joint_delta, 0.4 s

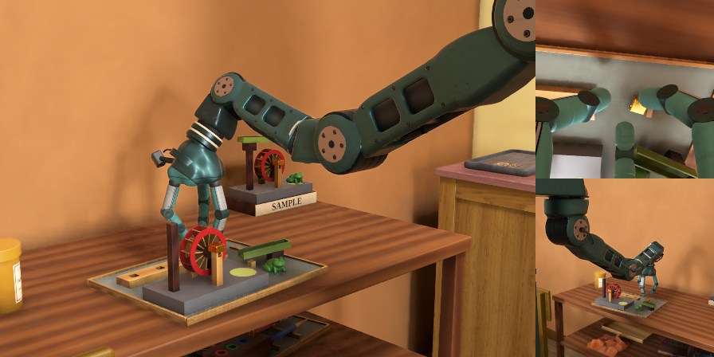R joints -17 53 55 36 -91 116, 618 224 52, 2 -2 -100, -6 -100 2, 31, tips 0 -23 153, 20 12 153, -21 12 153. Torso joints 501. Camera -563 690 412, 87 -44 -21, -45 -89 0

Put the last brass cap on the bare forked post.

R515490501519480470501t500500500i500500500m500500500
